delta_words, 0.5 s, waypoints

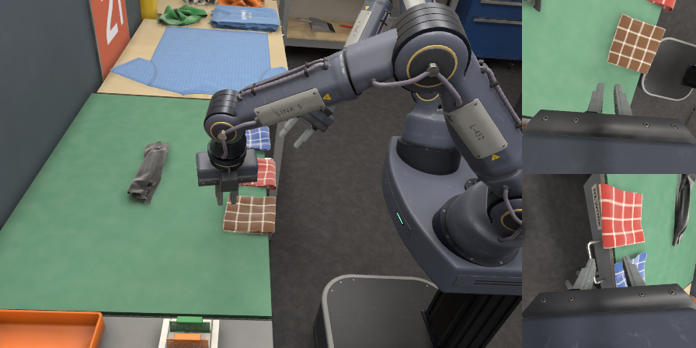R 131 628 980, -55 82 -15, -83 -55 2, 45. L -29 561 635, 0 98 21, 99 -4 17, 16. Base. Camera 1443, 5 61 79, 100 -7 0

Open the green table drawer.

R right 21 down 96 away 54 tipaway 1 tipleft 23 L right 0 B500500500
